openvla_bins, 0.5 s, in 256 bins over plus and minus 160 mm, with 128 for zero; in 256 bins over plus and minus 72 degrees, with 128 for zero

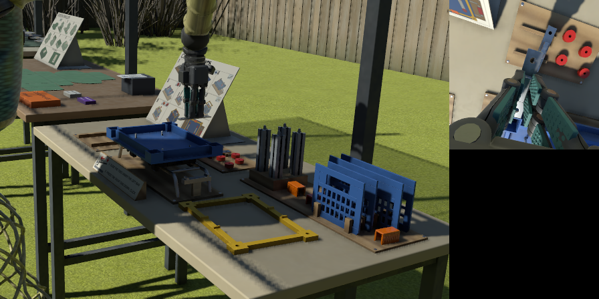R -95 -118 1918, -3 96 27, 53 24 -81, 11. Base. Camera 562, 5 -96 -27

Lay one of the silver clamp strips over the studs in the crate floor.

70 128 63 129 128 129 0 128 128 128
